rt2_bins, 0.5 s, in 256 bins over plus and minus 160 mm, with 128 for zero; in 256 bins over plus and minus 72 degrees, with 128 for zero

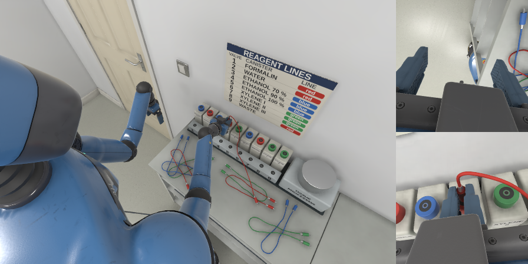R 710 60 184, 89 0 -46, 0 -100 0, 12. L 498 427 163, 0 0 -100, 0 -100 0, 94. Base. Camera 109 -276 1065, 41 39 -82, 62 -78 -6

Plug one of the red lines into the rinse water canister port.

0 128 128 116 128 131 128 254 128 128 128 128 128 128 0 128 128 128
